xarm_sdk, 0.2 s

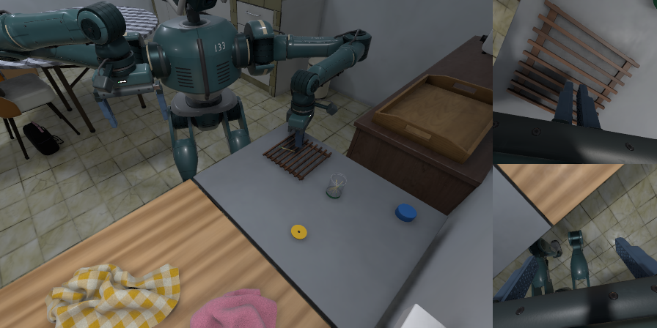R 372 -188 258, 0 0 -100, 0 -100 0, 110. L 361 266 69, 5 5 -100, 73 -68 0, 7. Base. Camera 922 -56 602, -68 17 -71, 25 97 -1
right.set_servo_cartesian([371.6, -187.9, 257.6, -180.0, 0.0, 0.0])
right.set_gripper_position(850)
left.set_servo_cartesian([360.6, 265.6, 68.9, 179.9, -4.3, 47.2])
left.set_gripper_position(58)
base.move(0.0, 0.0, 0.0)

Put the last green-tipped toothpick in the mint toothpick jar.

right.set_servo_cartesian([371.6, -187.7, 257.4, -180.0, 0.0, 0.0])
left.set_servo_cartesian([346.5, 260.9, 65.0, 179.8, -0.2, 48.7])
left.set_gripper_position(67)
base.move(-0.1, 0.0, 0.0)
